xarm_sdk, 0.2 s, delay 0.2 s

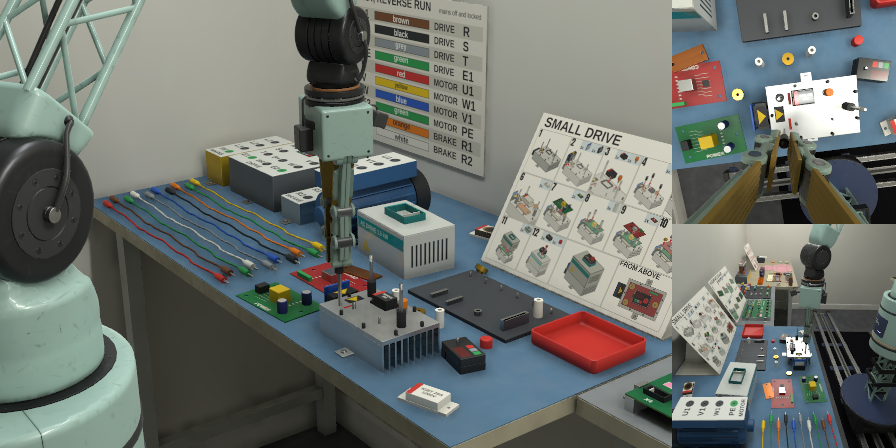R 613 259 148, 0 0 -100, -28 -96 0, 13. Base. Camera -235 -977 734, 53 78 -34, 82 -57 -3
arm.set_servo_cartesian([612.9, 258.6, 147.6, -179.9, 0.1, -16.1])
arm.set_gripper_position(62)
base.move(0.0, 0.0, 0.0)

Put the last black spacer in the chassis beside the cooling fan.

arm.set_servo_cartesian([612.2, 258.3, 117.0, -179.9, 0.1, -16.1])
arm.set_gripper_position(36)
base.move(0.0, 0.1, 0.0)
